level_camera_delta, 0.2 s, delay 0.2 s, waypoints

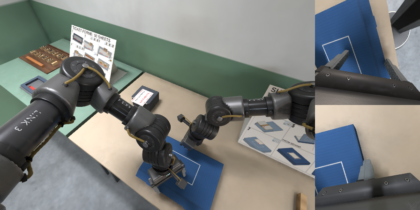R 123 657 358, -22 95 24, 54 -9 84, 0. L 50 643 180, 24 96 -11, -86 15 -48, 106. Base. Head 0 48. Camera 1511, 0 74 67, 100 0 0

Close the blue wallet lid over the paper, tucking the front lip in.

R499501497499500500500 L500513504497502488501 B500500500
